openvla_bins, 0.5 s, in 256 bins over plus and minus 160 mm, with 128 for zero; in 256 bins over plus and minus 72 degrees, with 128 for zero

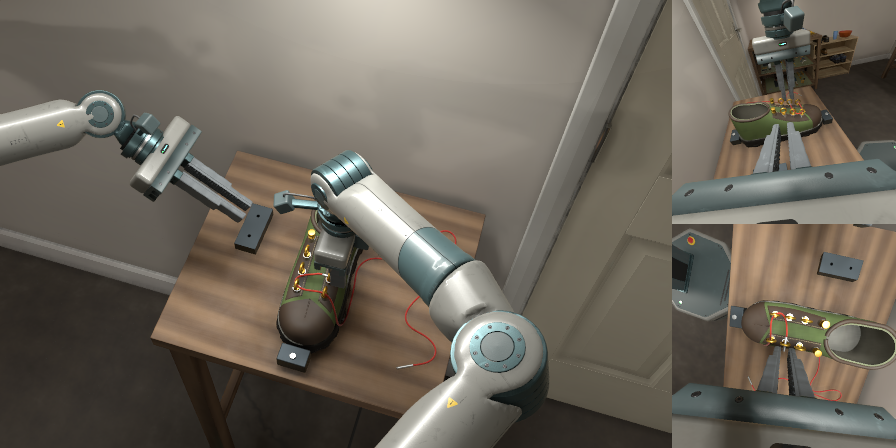R 7 81 1324, -1 53 85, 27 -82 51, 13. L -155 -25 1325, 79 56 25, -39 78 -49, 13. Base. Camera 1279, 1 -53 -85

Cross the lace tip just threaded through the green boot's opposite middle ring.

127 130 130 128 128 128 27 128 128 128 128 128 128 27 128 128 128
